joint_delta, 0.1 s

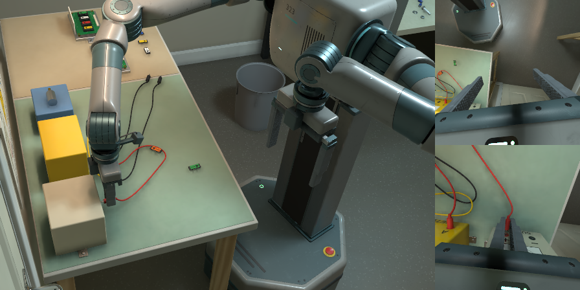R joints 85 14 -105 70 -89 73 -106, 698 -63 846, -1 0 -100, 30 95 0, 12. L joints 117 60 -93 129 -67 97 -110, 433 293 1157, 0 0 -100, 0 100 0, 128. Torso joints 738. Base. Camera 1122 790 1990, -49 -52 -70, -79 61 9

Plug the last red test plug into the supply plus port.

R499497501485500499488488 L500500500499500500500500 B500500500
